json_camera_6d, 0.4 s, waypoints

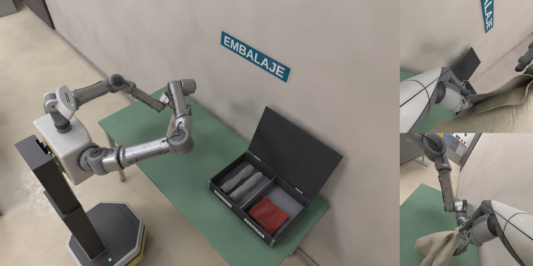R -120 -177 1726, -2 67 75, -37 -70 61, 0, tips 18 47 134, 26 56 136, 7 48 134, -11 51 131. L -86 -96 1844, 18 79 -59, -98 12 -13, 0, tips 17 -42 136, 26 -54 136, 6 -53 136, -11 -52 132. Base. Camera 1603, 2 -67 -75
{"right": {"position": [-0.120, -0.177, 1.726], "rotation": [-0.929, 0.264, -0.259, -0.369, -0.698, 0.613], "gripper": 0.000, "thumb": [0.018, 0.047, 0.134], "index": [0.026, 0.056, 0.136], "middle": [0.007, 0.048, 0.134], "ring": [-0.011, 0.051, 0.131]}, "left": {"position": [-0.086, -0.096, 1.844], "rotation": [0.034, -0.599, -0.800, -0.984, 0.122, -0.133], "gripper": 0.000, "thumb": [0.017, -0.042, 0.136], "index": [0.026, -0.054, 0.136], "middle": [0.006, -0.053, 0.136], "ring": [-0.011, -0.052, 0.132]}, "base": [0.000, 0.000, 0.000]}

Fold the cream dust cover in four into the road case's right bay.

{"right": {"position": [-0.121, -0.177, 1.725], "rotation": [-0.928, 0.264, -0.263, -0.372, -0.696, 0.614], "gripper": 0.000, "thumb": [0.021, 0.071, 0.121], "index": [0.020, 0.037, 0.128], "middle": [0.006, 0.044, 0.131], "ring": [-0.011, 0.052, 0.131]}, "left": {"position": [-0.086, -0.096, 1.843], "rotation": [0.034, -0.600, -0.800, -0.984, 0.122, -0.133], "gripper": 0.000, "thumb": [0.021, -0.075, 0.121], "index": [0.021, -0.036, 0.128], "middle": [0.006, -0.043, 0.131], "ring": [-0.011, -0.052, 0.132]}, "base": [0.000, 0.000, 0.000]}
